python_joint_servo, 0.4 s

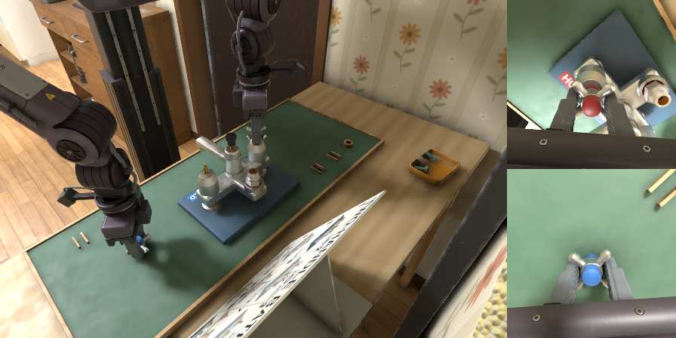R joints 79 40 -123 84 -50 -4 78, 463 -250 31, 0 0 -100, -84 54 0, 30. L joints 88 23 -111 95 -69 -4 33, 449 77 150, 0 0 -100, 78 -62 0, 30. Torso joints 836. Base. Camera 934 -298 580, -60 45 -66, 62 78 -4
right.servo_j([1.380, 0.691, -2.138, 1.459, -0.870, -0.077, 1.358])
right.gripper.move(0.030)
left.servo_j([1.534, 0.404, -1.934, 1.656, -1.196, -0.070, 0.577])
left.gripper.move(0.030)
torso.move(0.836)
base.move(0.000, 0.000, 0.000)

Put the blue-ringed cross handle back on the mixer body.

right.servo_j([1.382, 0.687, -2.137, 1.453, -0.873, -0.072, 1.356])
right.gripper.move(0.000)
left.servo_j([1.526, 0.405, -1.938, 1.648, -1.189, -0.071, 0.569])
left.gripper.move(0.000)
torso.move(0.835)
